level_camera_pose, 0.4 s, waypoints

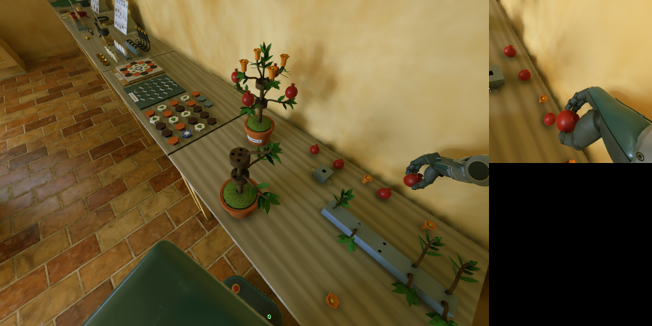R 562 502 319, 1 100 -1, 35 0 94, 41, tips 15 15 124, 24 70 125, 6 71 125, -10 43 56, -22 42 51. Base. Camera 1513, 0 79 61, 100 0 0
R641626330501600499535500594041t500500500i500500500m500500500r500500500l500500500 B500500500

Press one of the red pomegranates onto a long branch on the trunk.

R620614346502600500484500599026t502521496i499489497m500490497l501499501
